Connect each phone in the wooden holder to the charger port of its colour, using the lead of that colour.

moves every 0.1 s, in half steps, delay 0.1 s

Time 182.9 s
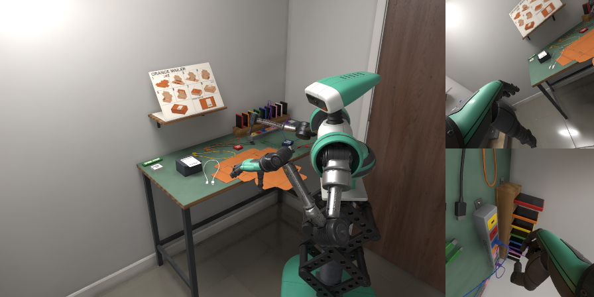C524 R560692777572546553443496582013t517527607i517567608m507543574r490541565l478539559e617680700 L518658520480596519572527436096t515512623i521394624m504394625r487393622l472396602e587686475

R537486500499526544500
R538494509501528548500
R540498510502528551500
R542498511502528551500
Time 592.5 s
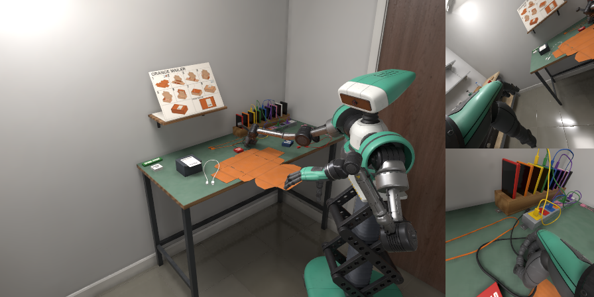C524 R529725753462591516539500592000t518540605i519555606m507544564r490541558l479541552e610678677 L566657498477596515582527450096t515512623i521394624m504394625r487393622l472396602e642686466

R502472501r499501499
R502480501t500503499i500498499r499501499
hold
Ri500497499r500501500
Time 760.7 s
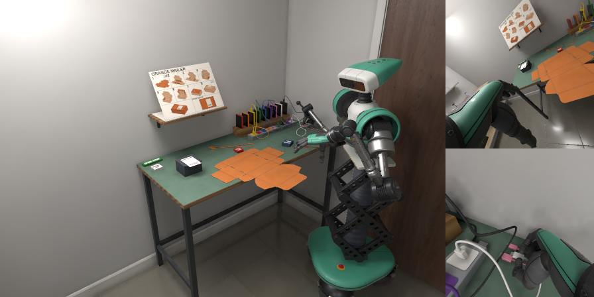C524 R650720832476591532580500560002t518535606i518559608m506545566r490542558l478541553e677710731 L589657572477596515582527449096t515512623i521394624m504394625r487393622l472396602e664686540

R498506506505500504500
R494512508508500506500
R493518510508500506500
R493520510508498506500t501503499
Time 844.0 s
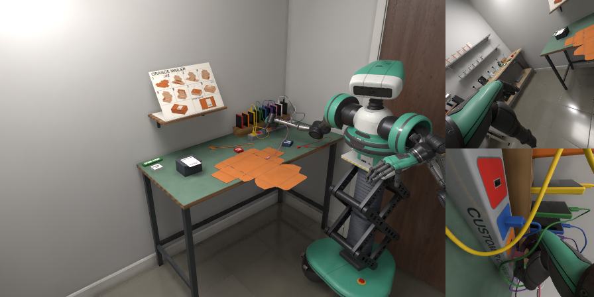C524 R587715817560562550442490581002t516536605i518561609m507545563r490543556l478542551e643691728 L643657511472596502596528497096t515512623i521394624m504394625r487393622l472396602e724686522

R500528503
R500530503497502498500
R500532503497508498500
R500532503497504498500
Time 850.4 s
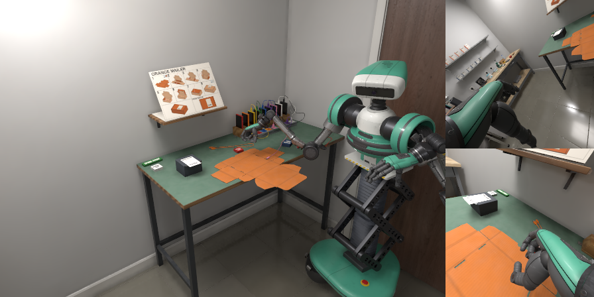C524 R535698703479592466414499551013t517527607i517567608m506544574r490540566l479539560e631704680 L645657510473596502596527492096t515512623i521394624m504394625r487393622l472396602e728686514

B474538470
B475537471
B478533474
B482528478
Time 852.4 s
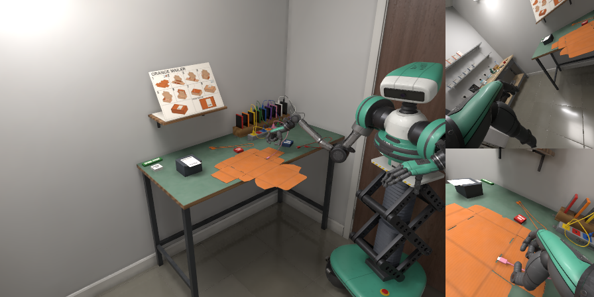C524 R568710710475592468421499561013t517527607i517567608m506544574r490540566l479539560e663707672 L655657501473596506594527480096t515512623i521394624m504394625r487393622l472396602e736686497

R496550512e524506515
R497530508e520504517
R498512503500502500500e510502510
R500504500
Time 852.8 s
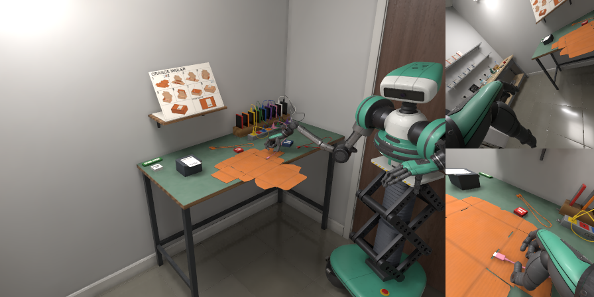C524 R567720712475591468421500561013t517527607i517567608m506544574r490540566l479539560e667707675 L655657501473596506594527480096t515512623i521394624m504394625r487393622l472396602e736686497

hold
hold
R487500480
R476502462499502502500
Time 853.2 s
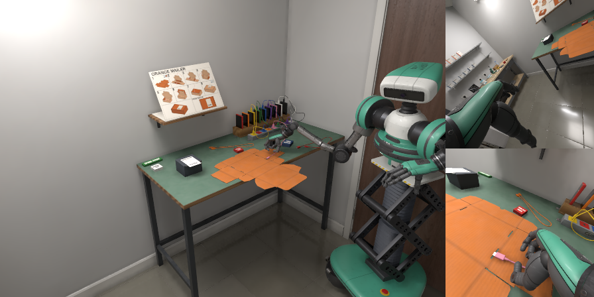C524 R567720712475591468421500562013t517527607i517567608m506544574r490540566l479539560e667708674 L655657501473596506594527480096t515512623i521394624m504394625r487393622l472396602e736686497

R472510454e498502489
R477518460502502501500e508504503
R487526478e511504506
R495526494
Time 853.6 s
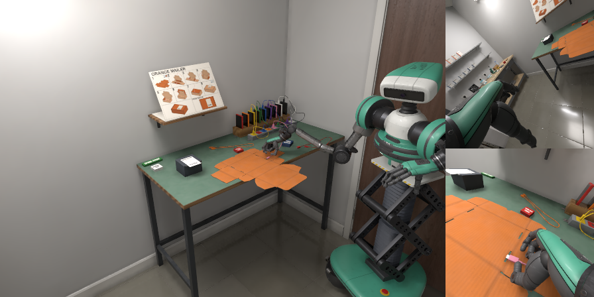C524 R562723703474591469422500563013t517527607i517567608m506544574r490540566l479539560e667708673 L655657501473596506594527480096t515512623i521394624m504394625r487393622l472396602e736686497

R500522500
R502516501
R500508500
hold
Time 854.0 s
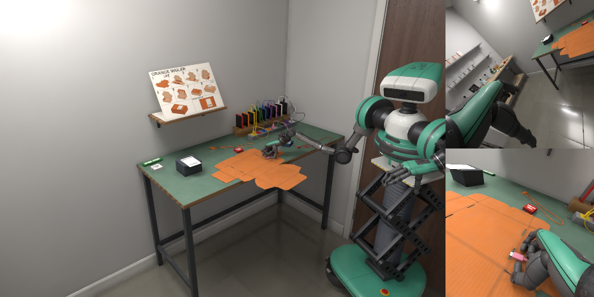C524 R562727703474591469422500563014t517527606i517567608m506544574r490540566l479539560e668709673 L655657501473596506594527480096t515512623i521394624m504394625r487393622l472396602e736686497

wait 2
R500504500t500501500i500499500
Rt500503499i500497499m500500499r500500499l500500499
R500506500t500506498i501495498m500500497r500500497l500500497
Rt500508498i501493497l501500497
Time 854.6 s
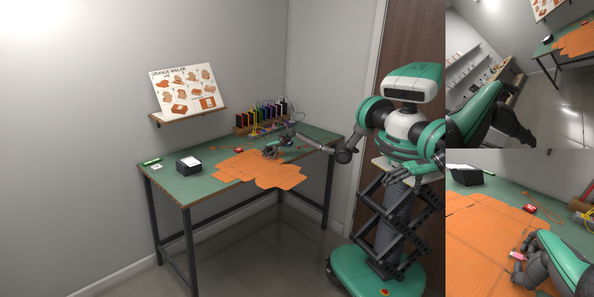C524 R562727703474591469422499563010t518529605i518565607m506543573r490540565l479539559e668709673 L655657501473596506594527480096t515512623i521394624m504394625r487393622l472396602e736686497

Rm500500497r500500497
R500502500m500500497r500500497l501501498
Rt500503500i500497500m500500497l500500498
Rt500503500m500500497r500500497l500500498
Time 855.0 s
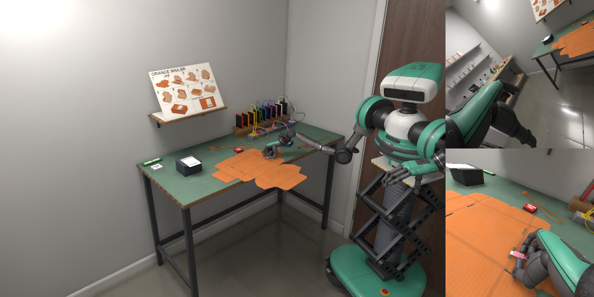C524 R562727703474591469422500563002t518535604i518560605m506544569r490540561l479540555e669709673 L655657501473596506594527480096t515512623i521394624m504394625r487393622l472396602e736686497

Rt500503500i500496500m500500497r500500497l500500498
Rt500504499i501495499m500500497l500501498
Rt500505499m500500497r500501497l500501498
Ri501494498m500500497l500501498
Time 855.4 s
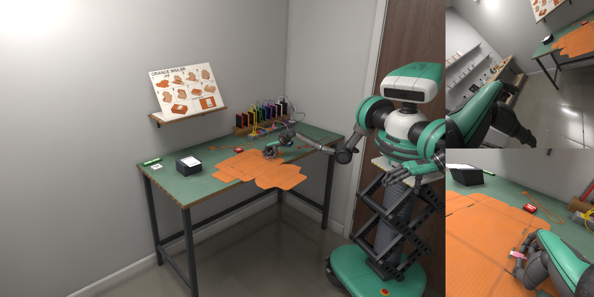C524 R562727703474591469422499563001t518535605i519560606m506544565r491540558l479540553e669709673 L655657501473596506594527480096t515512623i521394624m504394625r487393622l472396602e736686497

Rm500501498
Rt500506498r499501499l500501499
Rm500501499l500501499
hold
Rr500502499
R500502500
R503492502
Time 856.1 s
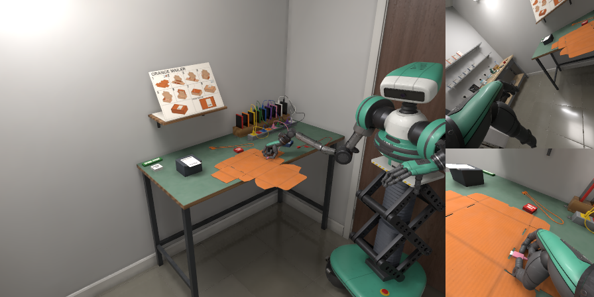C524 R562727703474591469422499563002t518535605i518560607m506545563r490543556l478542551e669709673 L655657501473596506594527480096t515512623i521394624m504394625r487393622l472396602e736686497

R509476504498502499500i501493497
R522454511499506502500i501494497
R537440518499508502500t500503499i501496498
R557438528499510502500t500502499i501497499m500500501r500499501l500500501
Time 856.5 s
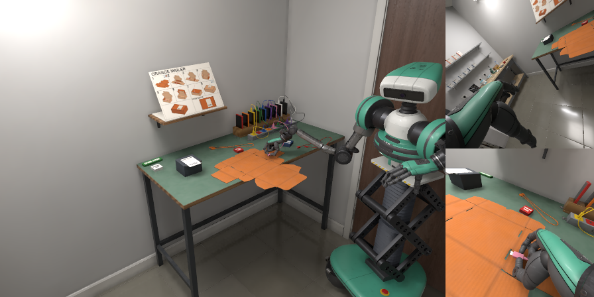C524 R566719705472591469425499566002t518535606i518560607m506545563r490543556l478542551e670709674 L654657501473596506594527480096t515512623i521394624m504394625r487393622l472396602e736686497

R570444537497512500500t500503498i501496498
R577462548497512500500t500504498
R582478554497512500500t501505498i501495497e559506532
R587492561497510500500t501506498i501494497m500500499r500501499l501500499e569506535
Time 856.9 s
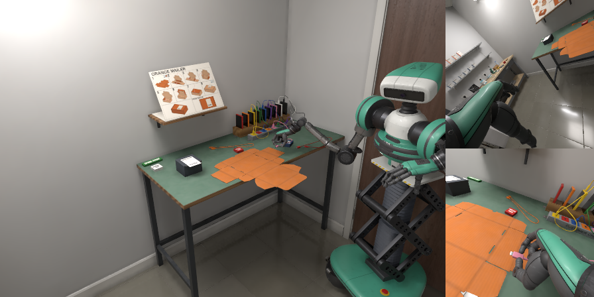C524 R581711714469590470431500572002t518535606i519559607m506545564r490542557l478542552e678711677 L655657501473596506594527480096t515512623i521394624m504394625r487393622l472396602e736686497

R589496565499510502500t501507497e565504524
R589500562499512502500i501493497e571500526
R589498562497512500500i501492496e570496523
R588498563497510500500t500505498i500495497
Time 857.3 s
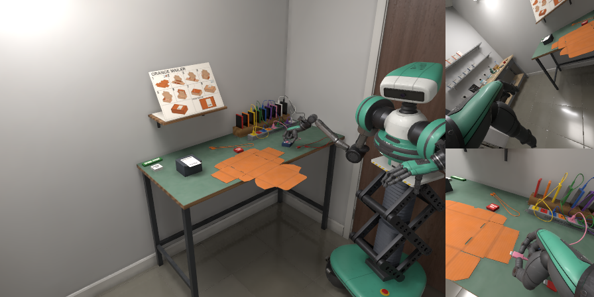C524 R600710728465589472437500578002t518535606i519559607m506545563r490543556l478542551e693711682 L655657501473596506594527480096t515512623i521394624m504394625r487393622l472396602e736686497

R584502561499510502500t500503499i500497498
R575510554500508500500m500500501r499499501l500500501
R562520544498506499500m500500502l500499501
R546530532498504499500r500499502l500499502
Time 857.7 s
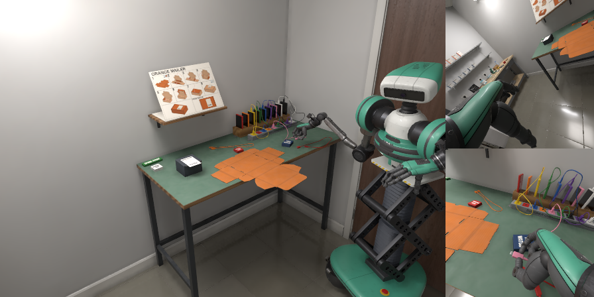C524 R616712739463589473442500581002t518535606i518559607m506545563r490542557l478542551e701710681 L655657501473596506594527480096t515512623i521394624m504394625r487393622l472396602e736686497

R532538524
R524540518
R519540514
R513530510
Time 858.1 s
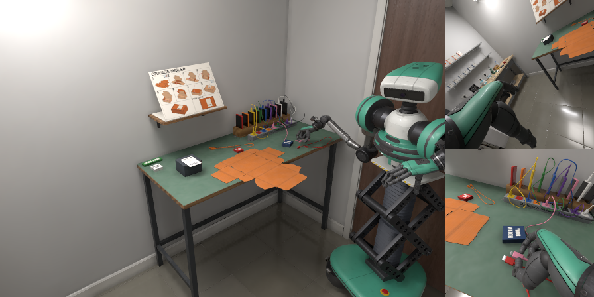C524 R622720743463589473442501582002t518535606i518559607m506545564r490542558l478541553e705711678 L655657501473596506594527480096t515512623i521394624m504394625r487393622l472396602e736686497

R508518506
hold
R502502501
hold
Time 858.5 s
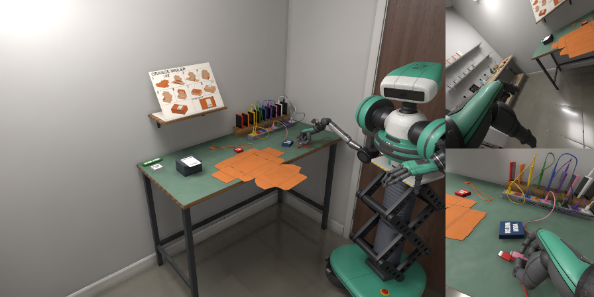C524 R623722744463589473442501582002t518535606i518559607m506545564r490542558l478541553e706711678 L655657501473596506594527480096t515512623i521394624m504394625r487393622l472396602e736686497

hold
R496500495500506503500
R491502488499512504500
R488504486499514504500
R488506486499514502500
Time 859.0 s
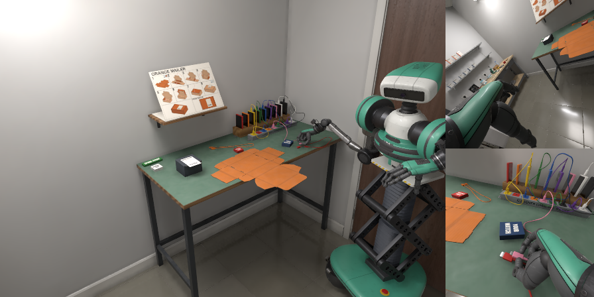C524 R621723743459588476448500585002t518535606i518559607m506545564r490542558l478541553e705712674 L655657501473596506594527480096t515512623i521394624m504394625r487393622l472396602e736686497

R492510491499510502500
R496512495t500502499m500500501
hold
R500502500
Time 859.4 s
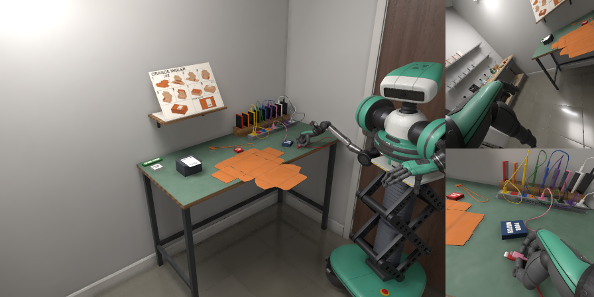C524 R620725741457588477452500588002t518535606i518559607m506545565r490542558l478541553e704712671 L655657501473596506594527480096t515512623i521394624m504394625r487393622l472396602e736686497

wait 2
R499504502i500498499m500499501r500500501l501500501
R499508502m500499502r500500502
R499508502498500506500l501499502
R500508500494500511500t500502500
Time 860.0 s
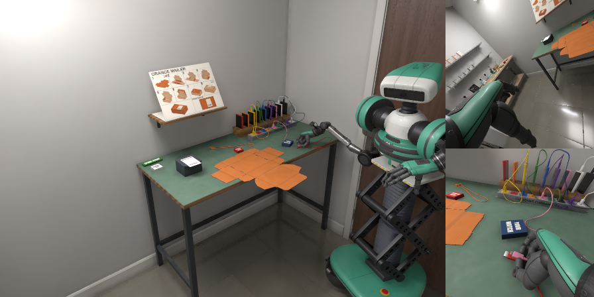C524 R620725742457587477452499588001t518535606i518559607m506544567r490542559l479541554e704712670 L655657501473596506594527480096t515512623i521394624m504394625r487393622l472396602e736686497

R500510500492500511500t500501500m500500501r500499501
R500508500493500510500m500500502
R500508500494500508500i500499500r500499501l500500501
R500508500495500506500m500500502r500500502
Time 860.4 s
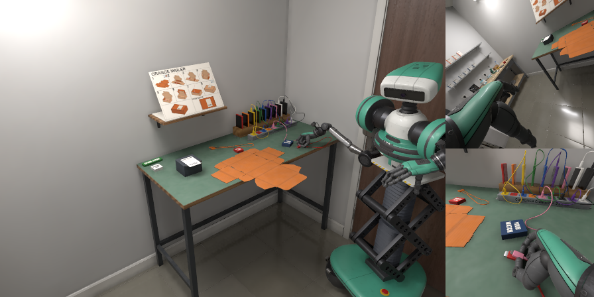C524 R620726741450583473452500588001t518535605i518559607m506543568r490541560l479540555e705713669 L655657501473596506594527480096t515512623i521394624m504394625r487393622l472396602e736686497

R500508500t499500501m500500502l500500502
R500508500499500502500i500500501m500500502r500500502
Rm500500502
Rm500500502r500499501l500500501
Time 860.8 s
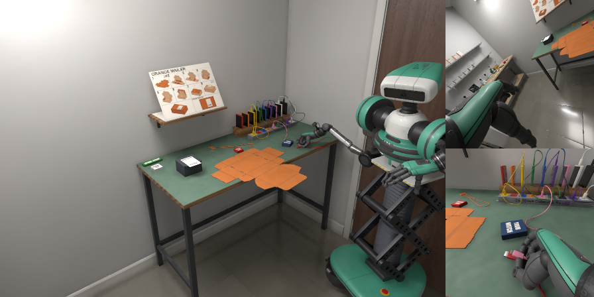C524 R620726741448581472452499588001t518535606i518560607m506543570r490541563l479540557e705713669 L655657501473596506594527480096t515512623i521394624m504394625r487393622l472396602e736686497

hold
Rr500500501
Rt500502500i500497499
R498504499t500506498i501493497m500500498r500500499l500500499
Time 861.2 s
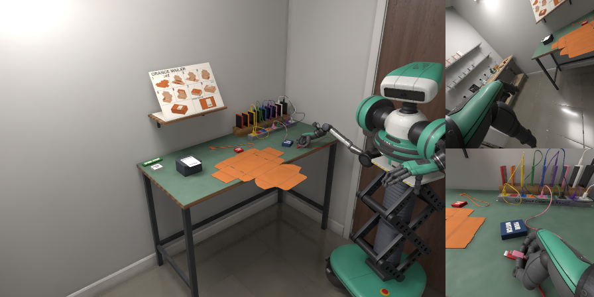C524 R620726742448581472452499588001t518535605i518560608m506543572r490540564l479540557e705713669 L655657501473596506594527480096t515512623i521394624m504394625r487393622l472396602e736686497

Rt501509496i502490495m500500497r500500497l500500498
R498502499t501510495i502490494m500500497
R498500499i502490495m500500497r500500497l501501498
R498496499m500500497r500500497l501501498
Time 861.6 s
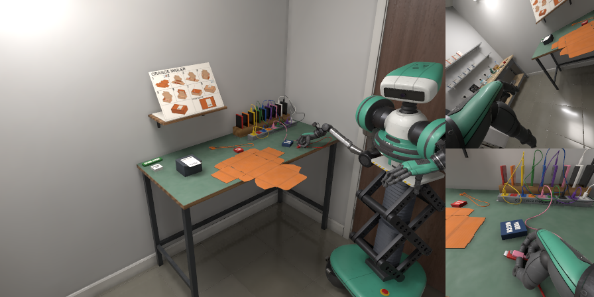C524 R620727742448581472452500588000t518536605i518559607m506543569r491541561l478540556e705713669 L655657501473596506594527480096t515512623i521394624m504394625r487393622l472396602e736686497

R498492499t501508497i502492496m500500497l501501498
R500490500t500505498i501494497m500500497r499501497l500500498
R500486500t500503499i500495498m500500497l500500498
R502484501m500501498l500500498
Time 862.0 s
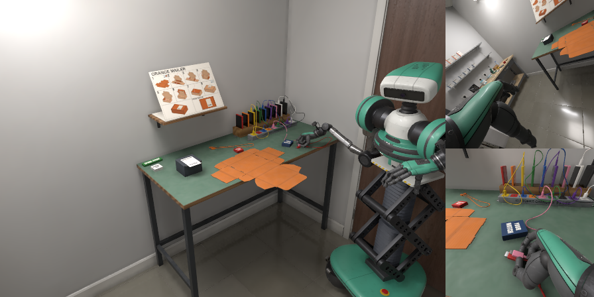C524 R620725741448581472452500588000t518536606i519559607m506543565r490541558l479541553e705713669 L655657501473596506594527480096t515512623i521394624m504394625r487393622l472396602e736686497

R502480501r500501498l500501498
R500478500m500501499
R500480500
R500490500
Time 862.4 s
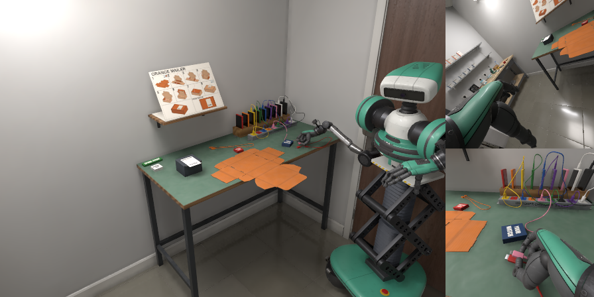C524 R620721741448581472452500588001t518536606i518559608m506544563r490542556l478542551e704712671 L655657501473596506594527480096t515512623i521394624m504394625r487393622l472396602e736686497

hold
hold
R500486500
R500472500t500505498m500501500r500501500
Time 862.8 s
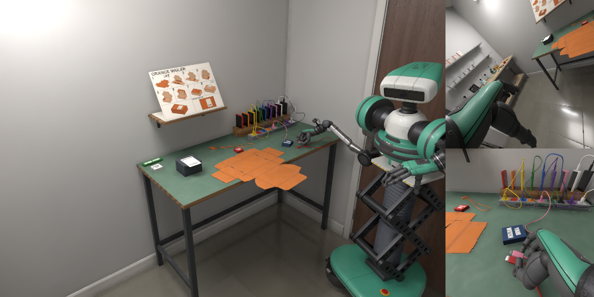C524 R620720741448581472452500588001t518536606i518559608m506544563r490542556l478542551e704712671 L655657501473596506594527480096t515512623i521394624m504394625r487393622l472396602e736686497

R502454507
R506438515
R512418527
R520406537501500498500
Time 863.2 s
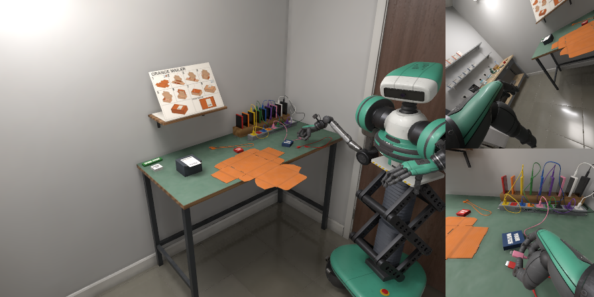C524 R621709743448581472452500588001t517536606i518559608m506545563r490543556l478542551e703711679 L655657501473596506594527480096t515512623i521394624m504394625r487393622l472396602e736686497

R520406543505498494500
R519414544511496488500
R513430542522494477500
R506448539531494466500
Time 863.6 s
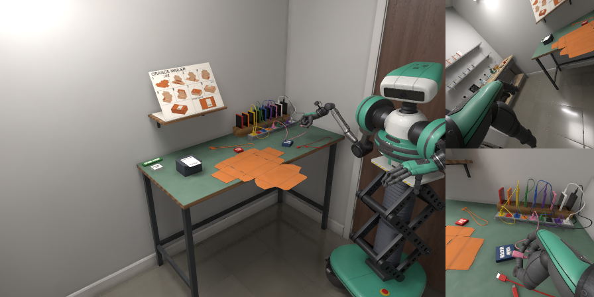C524 R625691753454585476450498587001t517536606i518559608m506545563r490543556l478542551e701704696 L655657501473596506594527480096t515512623i521394624m504394625r487393622l472396602e736686497

R502460537536492462500
R502466537538490459500
R504466535540492457500t501506497i501494497
R504468535538492456500
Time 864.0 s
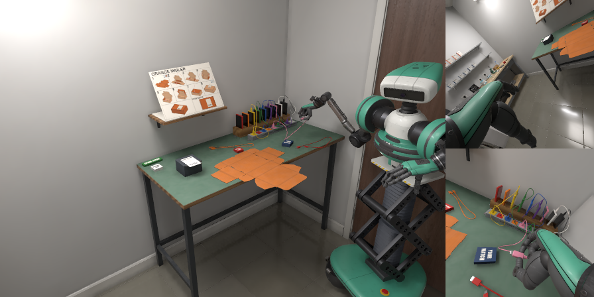C524 R627683761482598499443491582001t517536606i518559608m506545563r490543556l478542551e703693710 L655657501473596506594527480096t515512623i521394624m504394625r487393622l472396602e736686497

R505470534537492458500t501505498i501495497
R505470534537492458500i501494497
R505470534536492455500i501495497
R505470534536494455500
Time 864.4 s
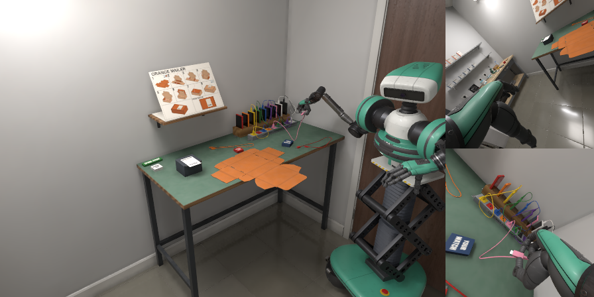C524 R629676770513596525435489575001t518536606i518559608m506545563r490543556l478542551e703681720 L655657501473596506594527480096t515512623i521394624m504394625r487393622l472396602e736686497

R506472532536494455500t501506498i501494497
R506474529536496455500t501505498
R505474526536498455500i501495498e501448526
R504476525536498455500
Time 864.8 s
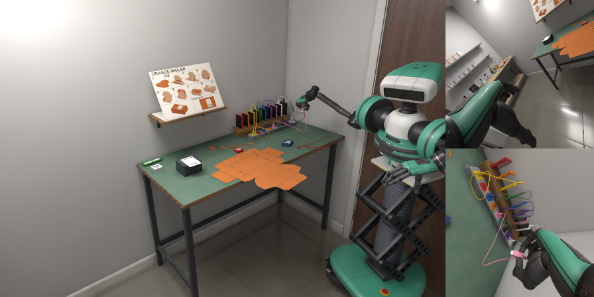C524 R631670777541577549429493570001t518536606i518559608m506545563r490543556l478542551e703671726 L655657501473596506594527480096t515512623i521394624m504394625r487393622l472396602e736686497

R504478525534498455500
R505480524530498460500
R504484518523498470500e492492504
R503490512516500479500e493504500
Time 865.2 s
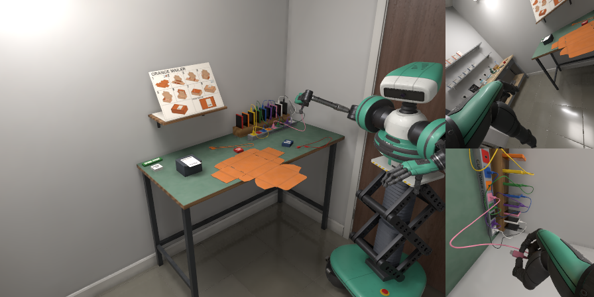C524 R633664783559548565427499568001t518536606i518559608m506545563r490543556l478542551e702664728 L655657501473596506594527480096t515512623i521394624m504394625r487393622l472396602e736686497

Re497500500
hold
hold
hold
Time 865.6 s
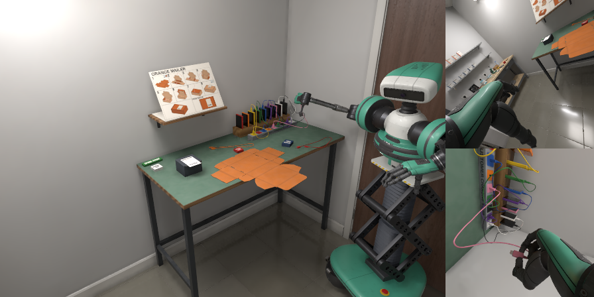C524 R633663784562541567427500568001t518536606i518559608m506545563r490543556l478542551e701664728 L655657501473596506594527480096t515512623i521394624m504394625r487393622l472396602e736686497

hold
R500498500
hold
hold
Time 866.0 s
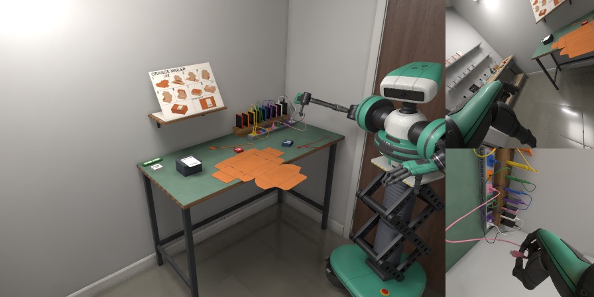C524 R633663784562541567427500568001t518536606i518559608m506545563r490543556l478542551e701664728 L655657501473596506594527480096t515512623i521394624m504394625r487393622l472396602e736686497

hold
B504497498
B510491495
B519483491
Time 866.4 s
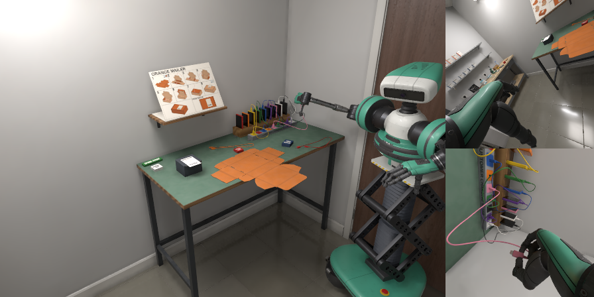C524 R633662785562541566427500569001t518536606i518559608m506545563r490543556l478542551e700664729 L654657501473596506594528480096t515512623i521394624m504394625r487393622l472396602e733686497

B526476487
B533470483
B538466481
B542463479
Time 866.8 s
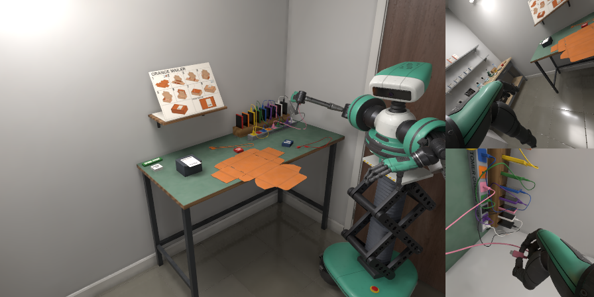C524 R626663795565541564430500571001t518536606i518559608m506545563r490543556l478542551e689664738 L635657511473596507593528476096t515512623i521394624m504394625r487393622l472396602e712686505

R500500500 B543461478
B544460477
B543460478
B541463479
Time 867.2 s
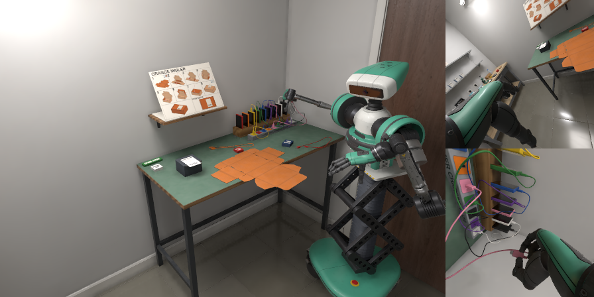C524 R616663811569541559435500576001t518536606i518559608m506545563r490543556l478542551e676664750 L606657528474596509591527470096t515512623i521394624m504394625r487393622l472396602e683686516

B536467482
B531472484
B524478488
B517485491
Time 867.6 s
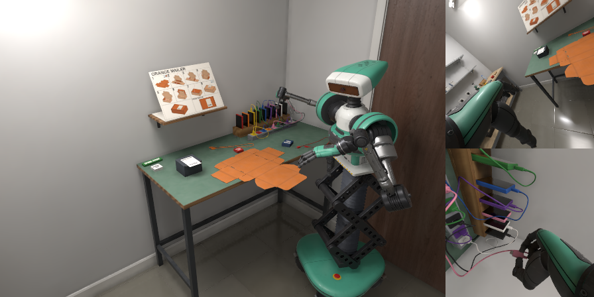C524 R608663826572541556439500579001t518536606i518559608m506545563r490543556l478542551e666664760 L583657543475596510590527465096t515512623i521394624m504394625r487393622l472396602e662686526

B509492495
hold
hold
hold
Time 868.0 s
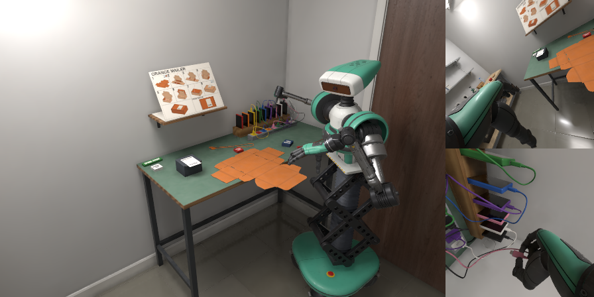C524 R607663829573541555440500580001t518536606i518559608m506545563r490543556l478542551e664664762 L579657546475596510589527464096t515512623i521394624m504394625r487393622l472396602e658686527

hold
hold
hold
hold
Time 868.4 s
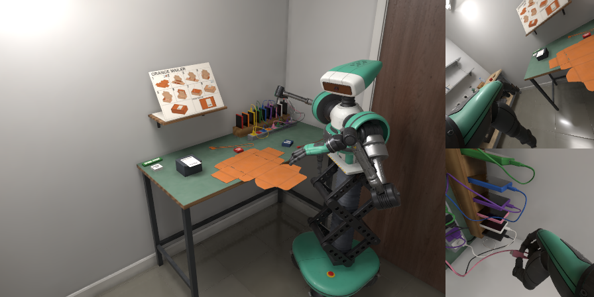C524 R607663829573541555440500580001t518536606i518559608m506545563r490543556l478542551e665664762 L579657546475596511589527464096t515512623i521394624m504394625r487393622l472396602e658686528

hold
hold
hold
hold
